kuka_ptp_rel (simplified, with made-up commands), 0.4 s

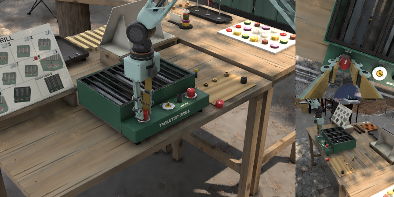R joints -26 40 105 0 35 -165, 711 330 129, 0 0 -100, 19 -98 0, 35. Torso joints 148. Base. Camera -402 1243 1043, 66 -55 -51, -65 -76 -2

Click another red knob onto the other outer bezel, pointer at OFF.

PTP_REL {A1 0.00, A2 0.55, A3 0.11, A4 0.00, A5 -0.64, A6 0.00}
GRIP(25.6)
